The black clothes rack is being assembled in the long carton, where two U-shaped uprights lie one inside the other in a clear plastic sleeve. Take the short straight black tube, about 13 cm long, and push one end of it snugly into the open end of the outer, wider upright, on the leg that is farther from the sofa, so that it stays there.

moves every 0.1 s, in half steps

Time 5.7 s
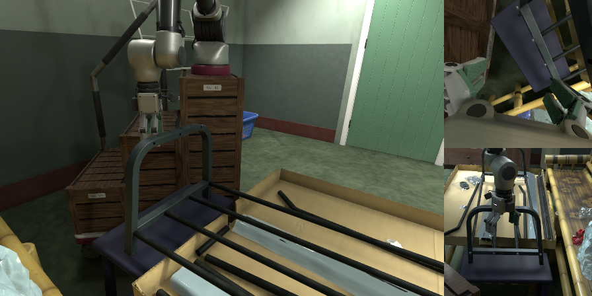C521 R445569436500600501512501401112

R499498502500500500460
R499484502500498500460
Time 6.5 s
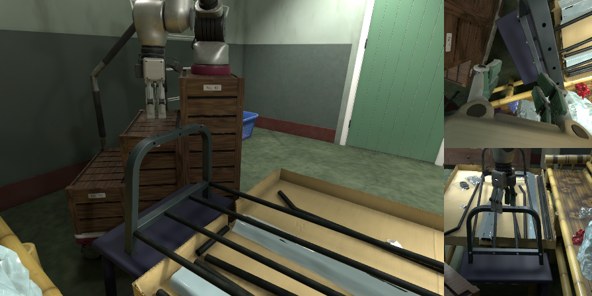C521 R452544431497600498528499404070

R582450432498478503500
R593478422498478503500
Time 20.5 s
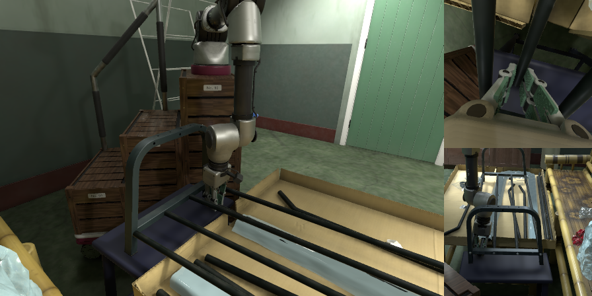C521 R493623434492598518437508423018

hold
hold
hold
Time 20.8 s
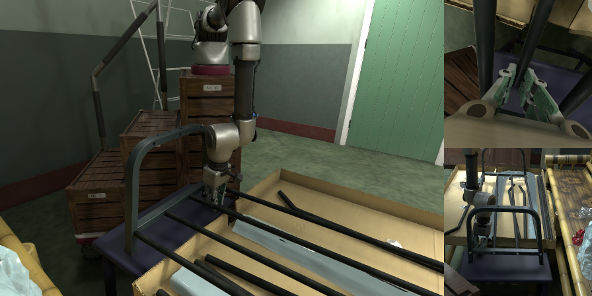C521 R493623434492598517437508423018

R504498498
R507498493
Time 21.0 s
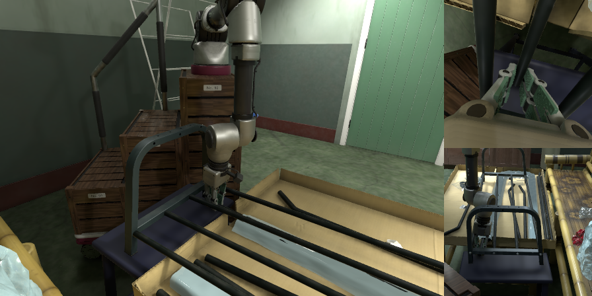C521 R493623434492598517437508423018

R511498491
R510498492
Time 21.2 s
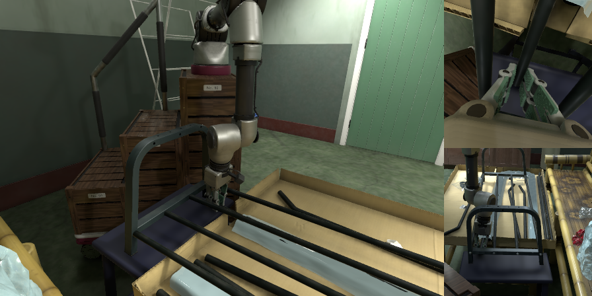C521 R494623433492598517437508423018

R508498496
R503496495
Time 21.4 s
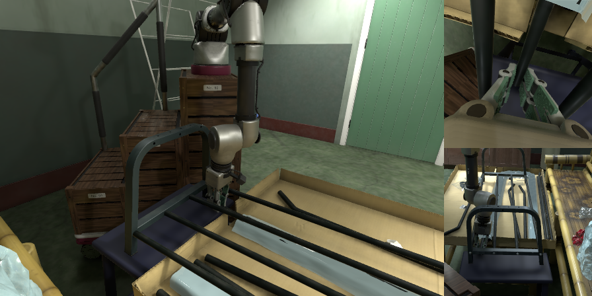C521 R495624432492598518437508423018

R502496497
R502496497
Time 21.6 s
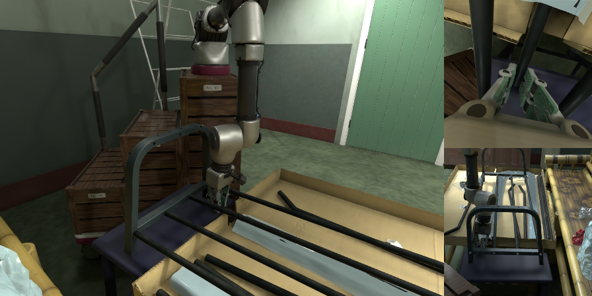C521 R495624431492598517437508423018

R504496498
R504496498
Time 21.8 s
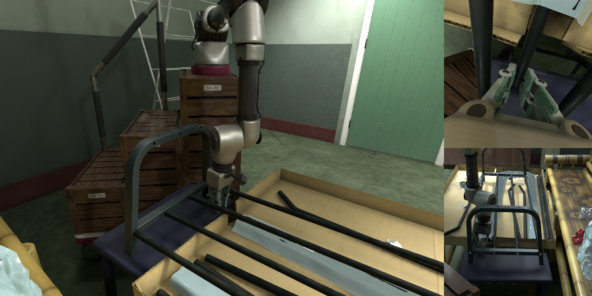C521 R496624431492598517437508423018

R505496496
R505498496
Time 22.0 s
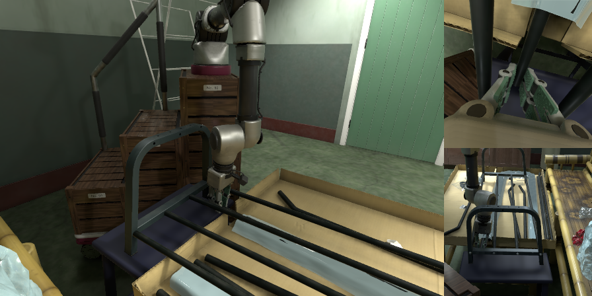C521 R497623431492598517437508423018

hold
hold
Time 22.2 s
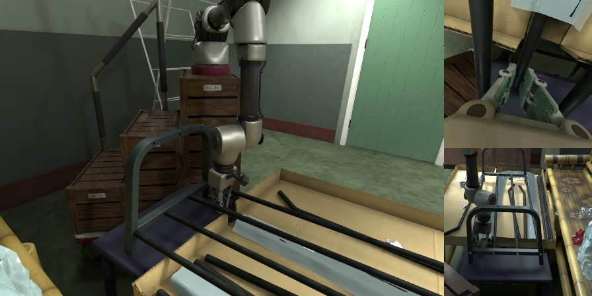C521 R497624430492598518437508423018

hold
R507494493
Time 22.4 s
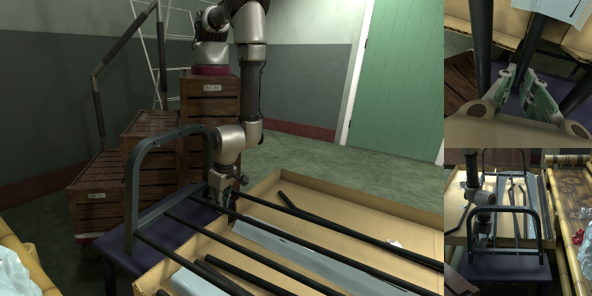C521 R497624430492598518437508423018

R516494487
R518494483
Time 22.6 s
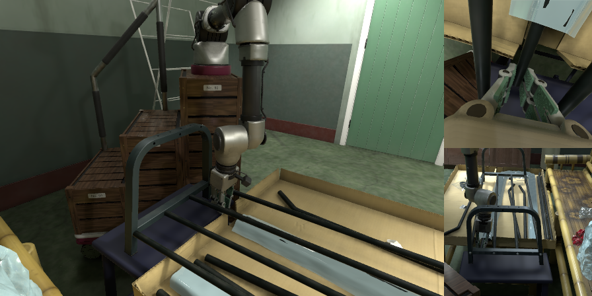C521 R499623429491598517437508423018

R516496487
R511496491
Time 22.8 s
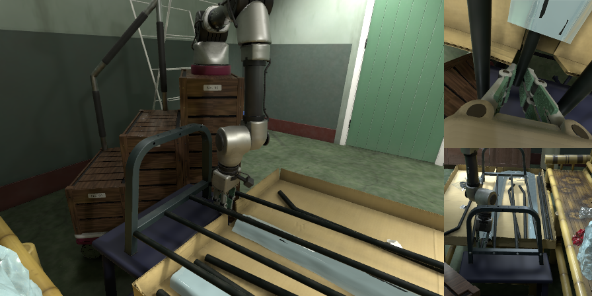C521 R501623427491598518437508422018

R506496494500500500510
R501496498500500500508
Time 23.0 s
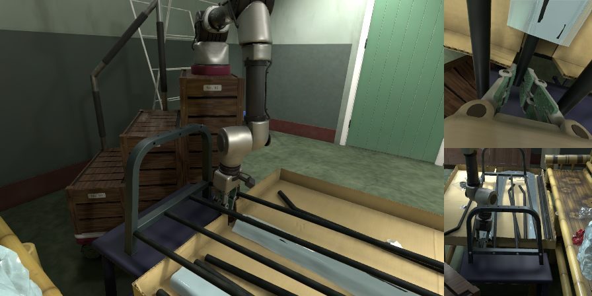C521 R501623427491598518437508423018

R500498500
hold
